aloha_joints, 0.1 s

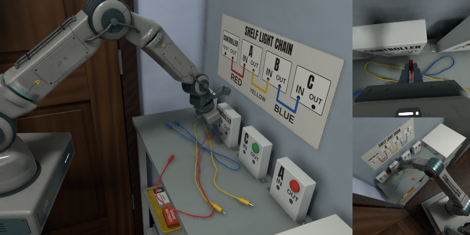R joints -22 48 5 89 -18 20 22, 665 269 60, 38 12 -91, 30 -95 0, 10. Torso joints 519. Base. Camera 474 -627 637, 4 87 -49, 100 -5 1
[-0.378, 0.838, 0.083, 1.561, -0.312, 0.345, 0.388, 0.10, 0.519, 0.000, 0.000, 0.000]

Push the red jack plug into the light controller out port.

[-0.375, 0.850, 0.087, 1.537, -0.310, 0.357, 0.383, 0.00, 0.519, 0.000, 0.000, 0.000]
